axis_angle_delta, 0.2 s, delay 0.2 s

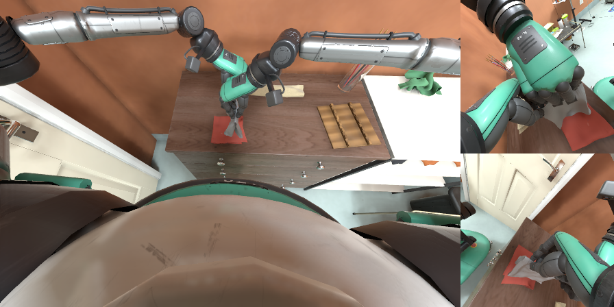R 369 25 321, 1 -4 -100, -2 100 -4, 0, tips 15 35 126, 21 50 125, 4 50 127, -13 48 122, -28 49 109. L 453 28 319, -1 -4 -100, -3 100 -4, 0, tips 14 -35 125, 21 -50 125, 3 -51 125, -13 -47 122, -28 -49 109. Base. Head 6 66. Camera 72 6 719, 38 4 -92, 10 -99 0

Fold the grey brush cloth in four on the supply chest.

right position: -0.1 2.9 0.0; rotation: 0.41 -0.89 -0.21 0.1; thumb: 0.1 1.6 -0.5; index: -0.1 -0.8 -0.3; middle: 0.1 -0.6 -0.2; ring: 0.0 0.0 0.0; little: 0.0 0.1 0.0
left position: -0.1 2.9 0.0; rotation: -0.16 0.45 -0.88 0.1; gripper: 0.0; thumb: 0.2 -1.3 -0.4; index: -0.1 0.5 -0.2; middle: 0.0 0.3 -0.2; ring: 0.0 0.0 0.0; little: 0.0 0.0 0.0
base: 0.0 0.0 0.0
